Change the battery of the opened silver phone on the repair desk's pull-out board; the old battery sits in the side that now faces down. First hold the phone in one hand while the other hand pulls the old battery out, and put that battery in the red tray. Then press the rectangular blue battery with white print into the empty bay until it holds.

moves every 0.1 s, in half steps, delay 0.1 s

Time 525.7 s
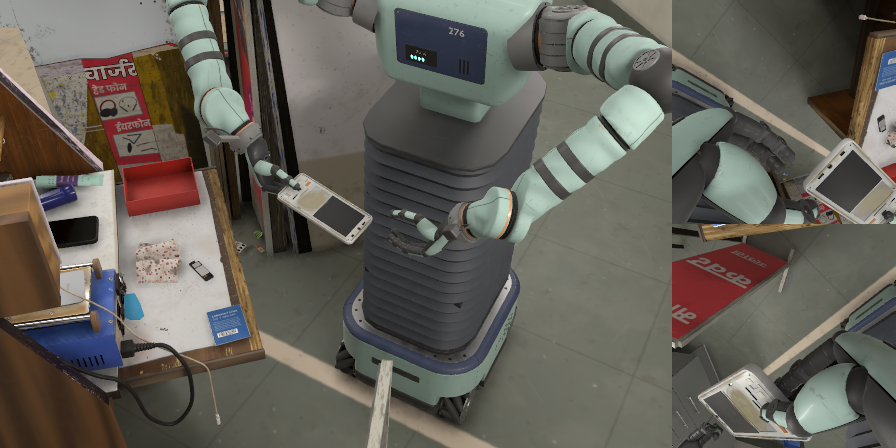C542 R481711509582500442501600501000t513533604i517542605m502542604e433642592 L524711483416500554500400500035t513485604i518436605m503437605e615639478

L501496501
hold
hold
hold
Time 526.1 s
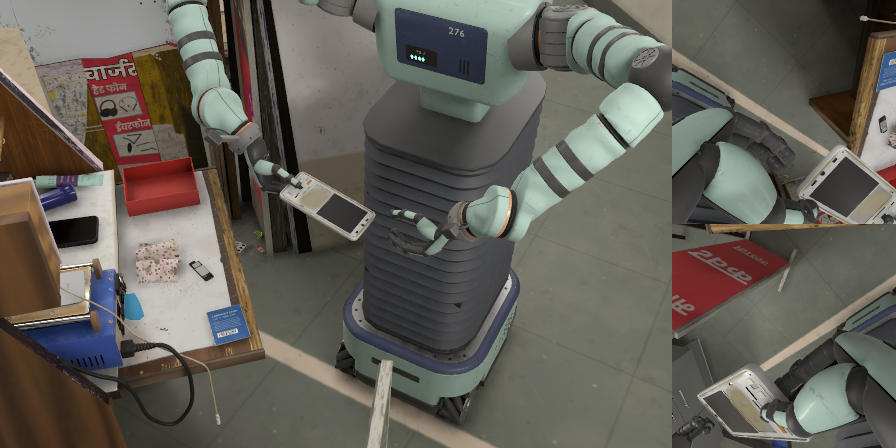C542 R482711509584500446499600500000t513533604i517542605m502541604e433642592 L524711483416500554500400500035t513485604i518436605m503437605e615638478

L501494501
hold
R503496503 L503494503
hold
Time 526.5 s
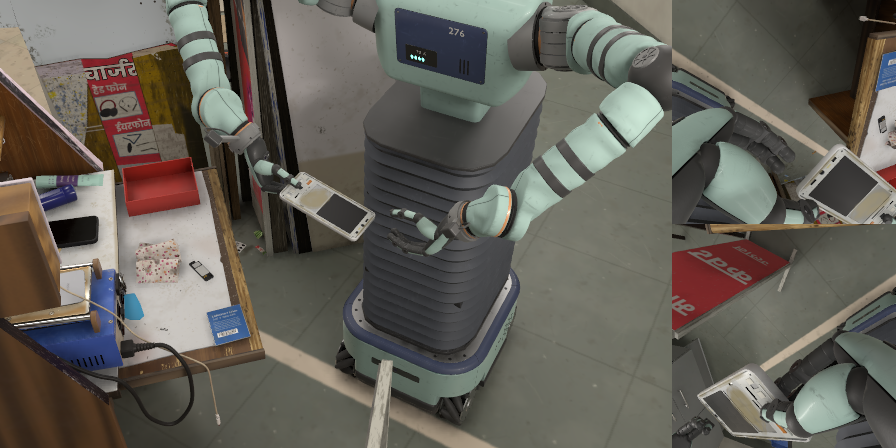C542 R482711509584500446499600500000t513533604i517542605m502541604e433642592 L524711483416500554500400500035t513485604i518436605m503437605e615638478

hold
hold
L480518514514500509500
L460538527525502518500
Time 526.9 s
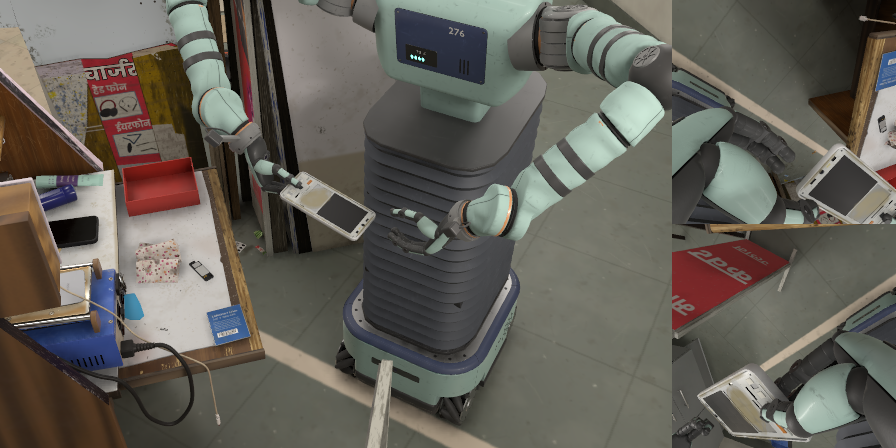C542 R482711509584500445499600500000t513533604i517542605m502541604e433642592 L524711483416499554501400499035t513485604i518436605m503437605e615638478

L455538528525502518500
L458526528521500513500e466562488
L462508530
L464494529
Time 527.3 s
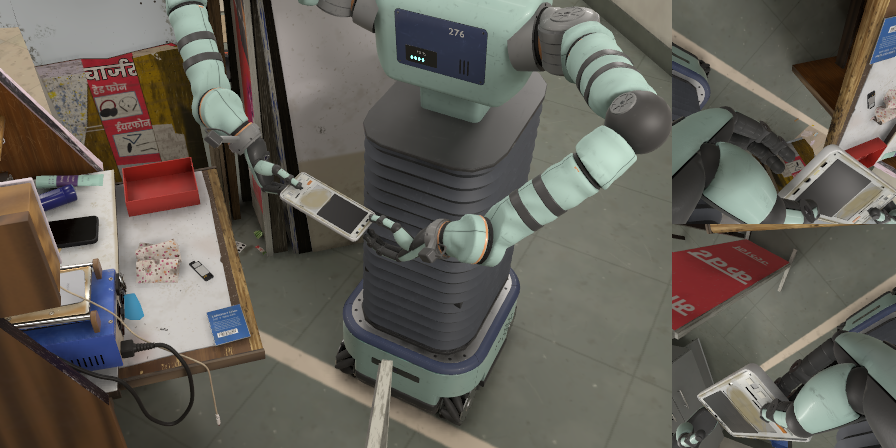C542 R482711509584500445499600500000t513533604i517542605m502541604e433642592 L514718489418480553511402482035t513485604i518436605m503437605e609653474

L465488527
L468488524501500501500
L480492514
Rt502532482m503490494
